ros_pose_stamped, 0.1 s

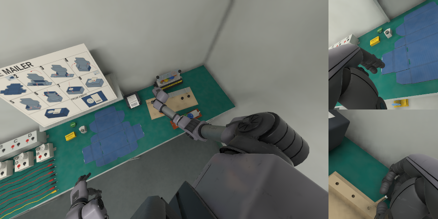R 559 -335 860, 6 -3 -100, 92 -39 7, 4, tips 16 33 109, 22 60 110, 5 44 74, -11 40 66, -27 37 60. L 381 348 1005, 0 0 -100, -100 0 0, 96, tips 15 12 123, 26 -105 124, 5 -106 125, -16 -106 122, -40 -102 103. Base. Camera 197 -42 1729, 24 -27 -93, -74 -67 0
right_pose: {position: {x: 0.5592, y: -0.3355, z: 0.8599}, orientation: {x: 0.834, y: 0.551, z: 0.019, w: 0.028}}
right_gripper: {position: 0.0044}
right_thumb: {thumb_x: 0.0158, thumb_y: 0.0325, thumb_z: 0.1090}
right_index: {index_x: 0.0221, index_y: 0.0602, index_z: 0.1099}
right_middle: {middle_x: 0.0050, middle_y: 0.0436, middle_z: 0.0744}
right_ring: {ring_x: -0.0113, ring_y: 0.0402, ring_z: 0.0662}
right_little: {little_x: -0.0270, little_y: 0.0374, little_z: 0.0596}
left_pose: {position: {x: 0.3811, y: 0.3476, z: 1.0053}, orientation: {x: -0.707, y: 0.707, z: 0.000, w: 0.000}}
left_gripper: {position: 0.0960}
left_thumb: {thumb_x: 0.0150, thumb_y: 0.0120, thumb_z: 0.1231}
left_index: {index_x: 0.0259, index_y: -0.1054, index_z: 0.1244}
left_middle: {middle_x: 0.0050, middle_y: -0.1062, middle_z: 0.1253}
left_ring: {ring_x: -0.0161, ring_y: -0.1063, ring_z: 0.1217}
left_little: {little_x: -0.0397, little_y: -0.1020, little_z: 0.1032}
base: {forward: 0.0000, left: 0.0000, turn_left: 0.000}

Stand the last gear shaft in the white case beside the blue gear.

right_pose: {position: {x: 0.5593, y: -0.3356, z: 0.8553}, orientation: {x: 0.834, y: 0.551, z: 0.020, w: 0.029}}
right_gripper: {position: 0.0000}
right_thumb: {thumb_x: 0.0158, thumb_y: 0.0347, thumb_z: 0.1089}
right_index: {index_x: 0.0221, index_y: 0.0553, index_z: 0.1099}
right_middle: {middle_x: 0.0050, middle_y: 0.0435, middle_z: 0.0751}
right_ring: {ring_x: -0.0113, ring_y: 0.0405, ring_z: 0.0665}
right_little: {little_x: -0.0271, little_y: 0.0370, little_z: 0.0593}
left_pose: {position: {x: 0.3810, y: 0.3475, z: 1.0053}, orientation: {x: -0.707, y: 0.707, z: 0.000, w: 0.000}}
